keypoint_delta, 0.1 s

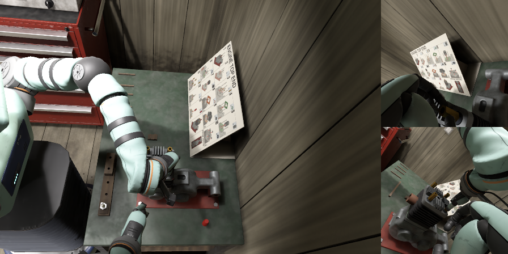R -39 716 143, 7 98 20, 34 -21 91, 14, tips 14 20 91, 14 58 92, 6 36 62. L 36 751 302, 3 100 5, -51 6 -86, 7, tips 14 -23 91, 16 -48 92, 5 -36 63. Base. Camera 1797, 11 85 52, 99 -13 0

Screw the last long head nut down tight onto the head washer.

R499499503502500504499502496t500500500i500500500m500500500 L499500506497499503507500482t500498499i500502498m500500500 B500500500
